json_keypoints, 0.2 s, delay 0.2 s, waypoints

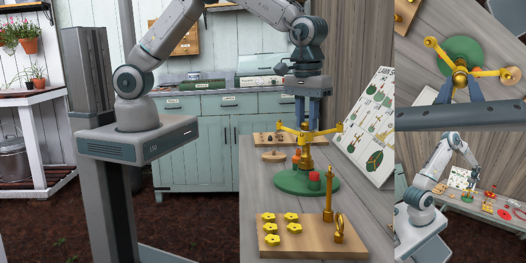R 624 4 163, 0 0 -100, -91 42 0, 27. Base. Camera 810 -814 365, -52 82 -25, 85 52 -7
{"arm": {"points": [624.2, 3.3, 282.5, 645.4, -6.3, 162.5, 602.8, 13.6, 162.6]}, "base": [0.0, 0.0, 0.000]}

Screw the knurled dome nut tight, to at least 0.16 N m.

{"arm": {"points": [625.0, 3.8, 283.2, 628.1, -15.0, 163.1, 620.3, 23.4, 163.3]}, "base": [-0.1, 0.0, 0.000]}
